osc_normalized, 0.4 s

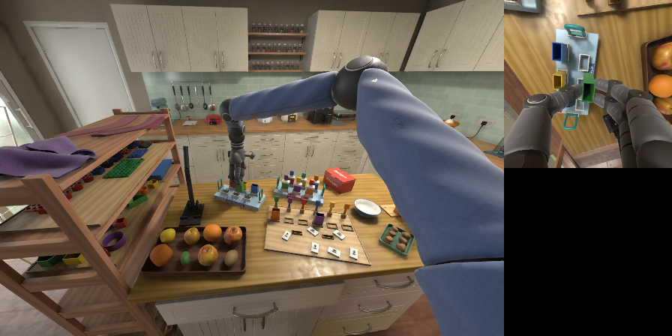R 868 -10 160, -3 -1 -100, -91 42 3, 16, tips 0 -19 176, 15 20 177, -15 19 178. Base. Head -5 30. Camera 149 -12 641, 86 -8 -50, -9 -100 0

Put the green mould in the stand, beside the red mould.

[0.293, 0.426, -0.133, 0.006, 0.012, -0.064, 0.99, 0.000, 0.000, 0.000, 0.000, 0.000, 0.000, 0.000, 0.000, 0.000, 0.000, 0.000, 0.000, 0.000, 0.000]
